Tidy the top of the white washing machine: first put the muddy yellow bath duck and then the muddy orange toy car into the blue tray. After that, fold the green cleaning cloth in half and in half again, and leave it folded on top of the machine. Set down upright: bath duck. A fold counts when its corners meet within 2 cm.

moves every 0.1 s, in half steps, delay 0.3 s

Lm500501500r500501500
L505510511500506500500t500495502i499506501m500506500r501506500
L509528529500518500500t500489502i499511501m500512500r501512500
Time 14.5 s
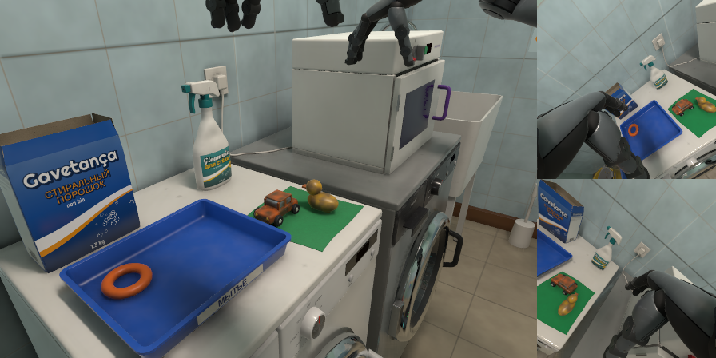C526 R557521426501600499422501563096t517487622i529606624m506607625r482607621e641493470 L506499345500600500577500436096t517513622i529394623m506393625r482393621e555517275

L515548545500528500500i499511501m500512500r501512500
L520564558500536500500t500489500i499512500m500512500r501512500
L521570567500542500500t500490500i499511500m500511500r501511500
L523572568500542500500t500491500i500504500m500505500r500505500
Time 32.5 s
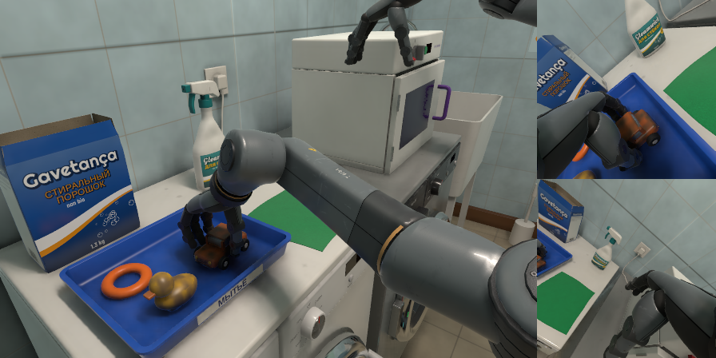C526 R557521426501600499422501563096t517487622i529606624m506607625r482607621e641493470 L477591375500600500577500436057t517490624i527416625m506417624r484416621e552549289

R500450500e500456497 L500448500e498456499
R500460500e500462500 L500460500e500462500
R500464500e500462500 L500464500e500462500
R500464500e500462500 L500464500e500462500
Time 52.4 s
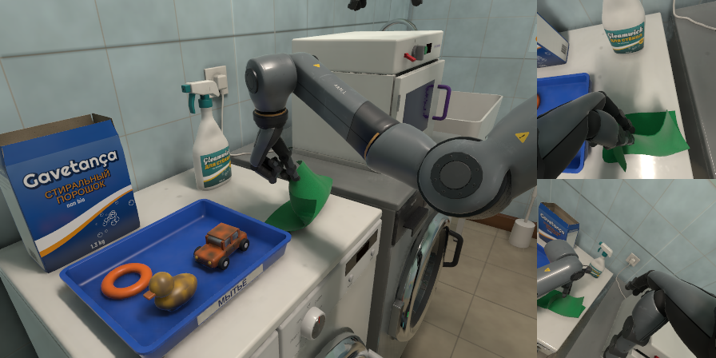C526 R557495426501600499422501563096t517487622i529606623m506607625r482607621e641467470 L510576411560580504579441481000t514462625i524448625m506455564r486457556e560547339

L509502501498498520500
L513504499496498529500
L517504500497498535500
L518504503498496538500
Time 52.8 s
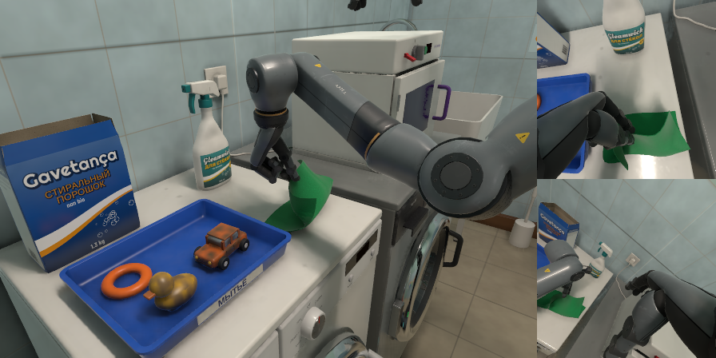C526 R557495426501600499422501563096t517487622i529606623m506607625r482607621e641467470 L511576411556583504582445482000t514462625i524448625m506455564r486457556e561548338

L516506502496496536500
L516508502496496536500
L515508503496496536500
L514512505497498535500e510510475
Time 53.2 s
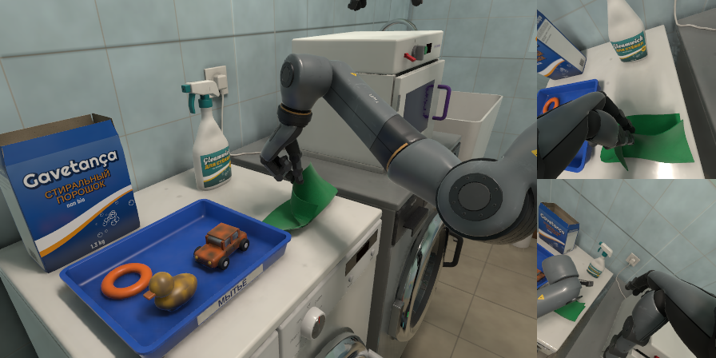C526 R557495426501600499422501563096t517487622i529606623m506607625r482607621e641467470 L513577412536593503592465485000t514462625i524448625m506455564r486457556e565552333

L512516504498498530500e508508476
L502524504498498520500
L494530508
L486530512495500494500
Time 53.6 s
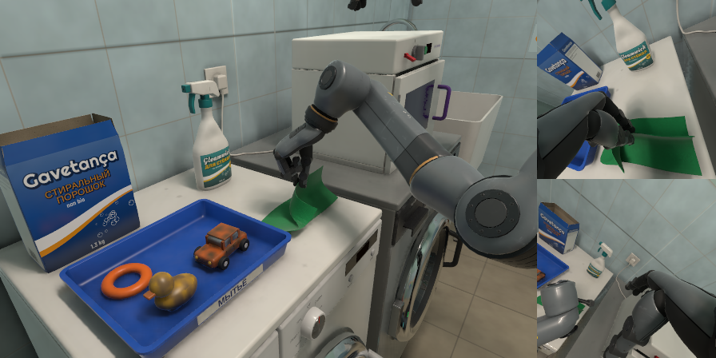C526 R557495426501600499422501563096t517487622i529606623m506607625r482607621e641467470 L515580412509600501599491488000t514461625i524448625m506455564r486457556e569555327

L485526514491500486500
L485522511489500485500
L488518506491500486500
L494514501
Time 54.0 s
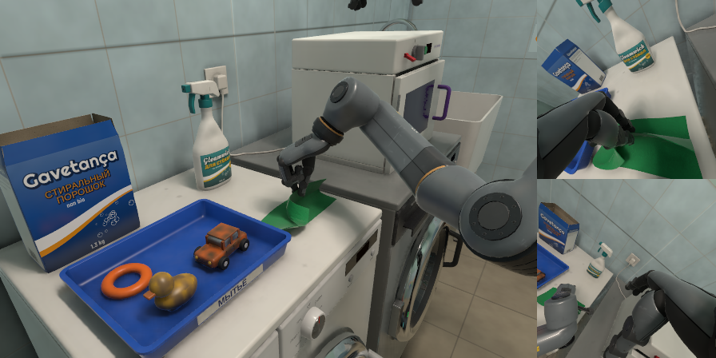C526 R557495426501600499422501563096t517487622i529606623m506607625r482607621e641467470 L514586414504600498599496489000t514461625i524448625m506455564r486457556e568555330

hold
L501510496498500499500
hold
hold
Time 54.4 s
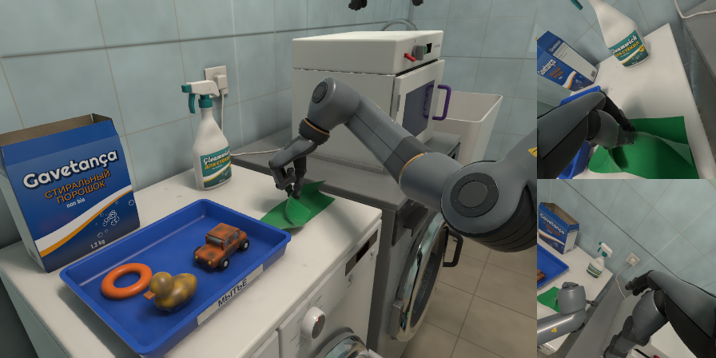C526 R557495426501600499422501563096t517487622i529606623m506607625r482607621e641467470 L512588416511599493599488489000t514461625i524448625m506455564r486457556e566553334

hold
hold
hold
hold
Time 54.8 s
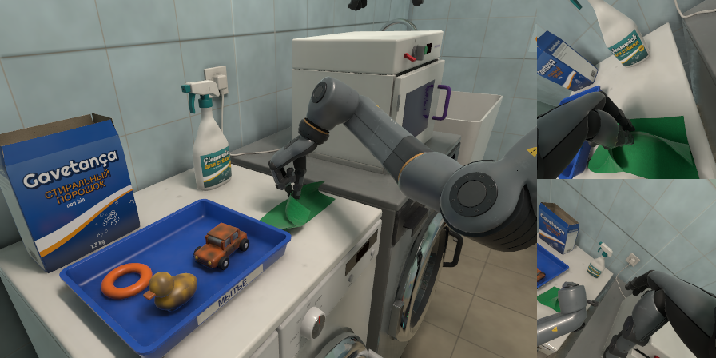C526 R557495426501600499422501563096t517487622i529606623m506607625r482607621e641467470 L512588416511599492599488489000t514461625i524448625m506455564r486457556e566553334

hold
L501506496
L501502496t504489496i499511496m500500502r500501502
Lt504496498i500503499m500500506r500501505
Lt503506499i501490501m500501510r500503507
L500504497t503506499i501489500m500501508r500501506
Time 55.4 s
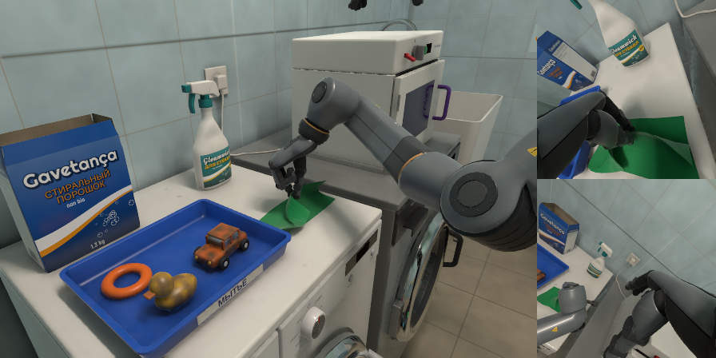C526 R557495426501600499422501563096t517487622i529606623m506607625r482607621e641467470 L512588416511599492599488489000t514461625i524448625m506455564r486457556e566553334

Lt503507499i501487499m500500505r500501505
Lt501504500i501494498m500500502r500500504
Li500498499
Lm500500501
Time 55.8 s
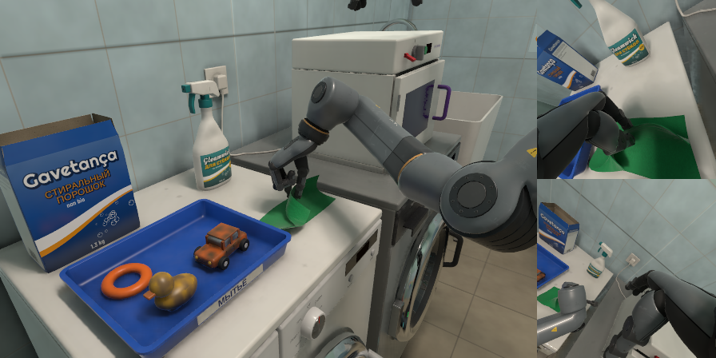C526 R557495426501600499422501563096t517487622i529606623m506607625r482607621e641467470 L512588415512599492599488489000t516465624i524443627m506456573r487459563e566553334

Lt500496499
Lt501491498i500505498m500500498r500500498
L500500500497500500500i500506498m500500497r500500497
L500504497485500504500t500496499i500503499r500500498
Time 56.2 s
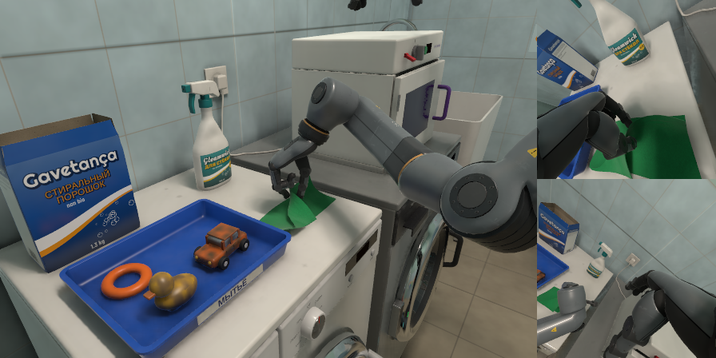C526 R557495426501600499422501563096t517487622i529606623m506607625r482607621e641467470 L512588415511599492599488489005t517469624i525438625m506456575r487459567e566553334

L500508497471502509500t499506501i500496501m500500501r500500501
L499508494466502510500t499511501i501492502m500500503r500500502
L499508492467500508500
L498506486483498510500t500508501i501494501
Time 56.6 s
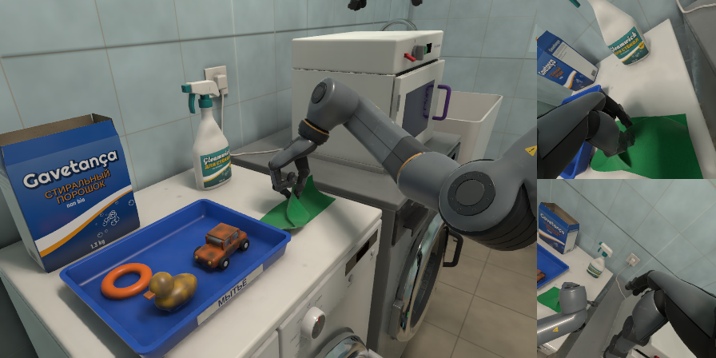C526 R557495426501600499422501563096t517487622i529606623m506607625r482607621e641467470 L512589414509598484599489490000t518462622i524443623m506456572r487459564e565552337

L496504482500496510500t500504500i500497500
L494504478507494507500t500505500i500495500
L494502481509492509500t500502500i500498500
L494504481509492509500t500505500i500495500
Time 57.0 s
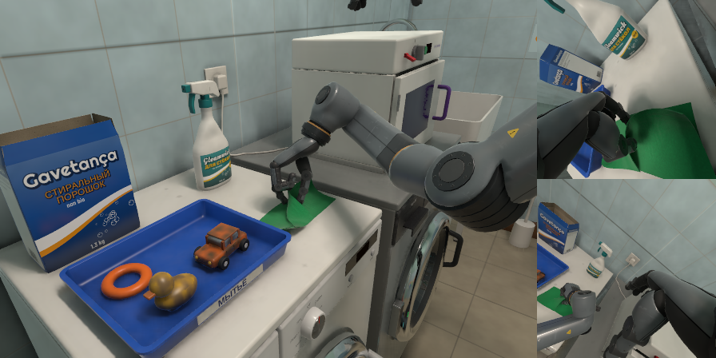C526 R557495427501600499422501563096t517487622i529606623m506607625r482607621e641467470 L511590412503594467599494491010t517472623i525435625m506456575r487459566e564550340

L493504483510494510500t500503500i500497500
L494504481507494510500t500505500i500495500
L496502482507494510500
L498502489
